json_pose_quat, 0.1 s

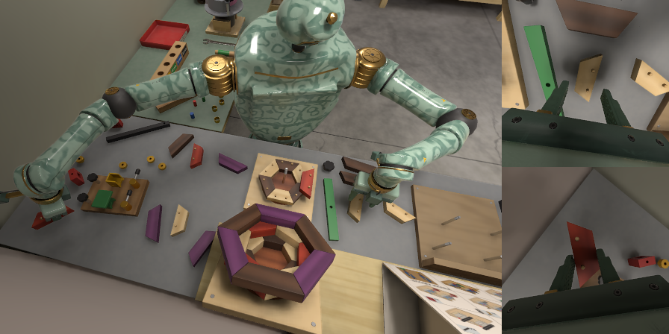R 475 -747 120, 3 -47 -88, -85 -48 23, 38. L 492 192 72, 0 -1 -100, 42 91 0, 55. Base. Camera 759 -179 790, -50 3 -87, 7 100 -1
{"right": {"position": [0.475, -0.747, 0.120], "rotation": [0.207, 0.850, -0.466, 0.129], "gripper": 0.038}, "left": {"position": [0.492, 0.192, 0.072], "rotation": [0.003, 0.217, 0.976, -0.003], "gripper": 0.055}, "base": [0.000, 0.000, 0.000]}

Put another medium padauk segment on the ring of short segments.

{"right": {"position": [0.493, -0.698, 0.116], "rotation": [0.224, 0.775, -0.583, 0.098], "gripper": 0.000}, "left": {"position": [0.493, 0.192, 0.072], "rotation": [0.002, 0.221, 0.975, -0.003]}}
